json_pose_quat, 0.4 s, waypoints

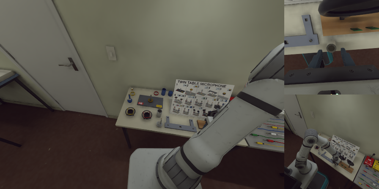R 297 -309 84, 0 -1 -100, -15 -99 1, 50. Base. Camera 4 150 734, 69 0 -72, 1 -100 0
{"arm": {"position": [0.297, -0.309, 0.084], "rotation": [0.003, 0.997, -0.076, 0.002], "gripper": 0.050}, "base": [0.000, 0.000, 0.000]}

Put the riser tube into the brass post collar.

{"arm": {"position": [0.297, -0.309, 0.036], "rotation": [0.003, 0.997, -0.080, 0.003]}}
